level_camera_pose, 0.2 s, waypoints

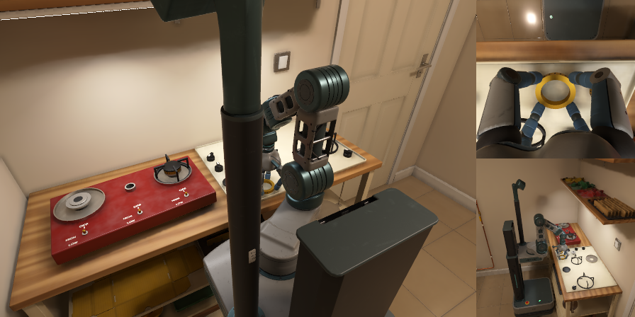R 82 690 824, 0 100 0, -94 0 33, 70, tips 0 -45 157, 45 0 157, 0 44 157, -44 0 157. Base. Camera 711, -2 57 82, 100 3 0
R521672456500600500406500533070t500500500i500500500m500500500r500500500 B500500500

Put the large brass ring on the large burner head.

R521673456500600500406500533054t500522493i466500487m500466487r534500487
